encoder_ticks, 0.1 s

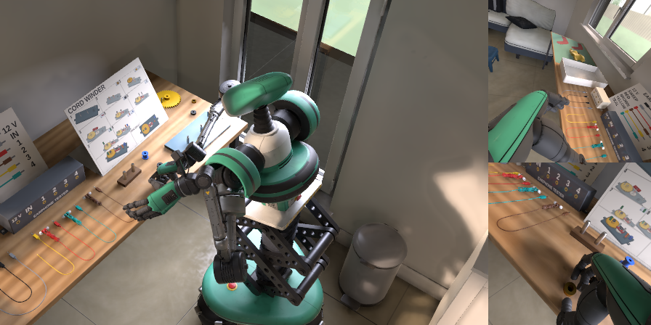R joints 98 1 -98 108 41 -75 100, 388 212 -4, -7 21 -97, 94 33 0, 19, tips 17 23 106, 17 71 108, 6 43 75, -10 40 66, -21 39 60. L joints -36 42 133 141 87 -106 104, 221 501 349, 85 -1 -53, 8 -99 15, 96, tips 15 12 123, 21 -106 124, 4 -106 125, -13 -107 122, -28 -104 102. Torso joints 123. Base. Camera -570 1242 1613, 36 -60 -72, -81 -58 8
3164,2060,938,3277,2513,1193,3180,19,17,23,106,17,71,108,6,43,75,-10,40,66,-21,39,60,1636,2527,3563,3653,3034,845,3229,96,15,12,123,21,-106,124,4,-106,125,-13,-107,122,-28,-104,102,123,0,0,2048

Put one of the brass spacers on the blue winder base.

3165,2059,939,3277,2514,1190,3180,12,18,28,106,17,66,108,6,43,75,-10,40,66,-21,39,60,1636,2527,3563,3653,3034,845,3229,96,15,12,123,21,-106,124,4,-106,125,-13,-107,122,-28,-104,102,122,0,0,2048
